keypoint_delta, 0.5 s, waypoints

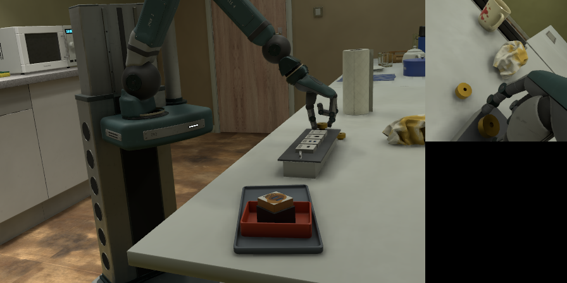R 279 259 1145, 0 100 0, 96 0 -27, 11, tips 0 29 124, 30 66 126, 7 43 67. Base. Camera 318, -2 24 97, 100 8 0

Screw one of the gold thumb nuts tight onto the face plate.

R500500500510500497490500503t510513499i494485497m500500502 B500500500
